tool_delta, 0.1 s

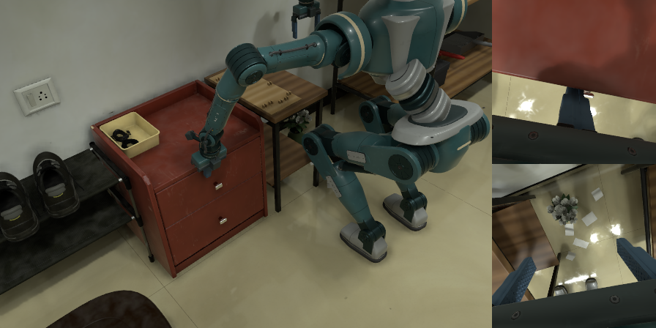R 208 788 1839, 1 100 0, 83 0 55, 110. L -197 969 1137, -19 95 24, 78 0 63, 0. Base. Camera 1386, -4 64 77, 100 7 0

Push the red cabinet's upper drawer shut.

R500500500 L502500501500500500501 B500500500
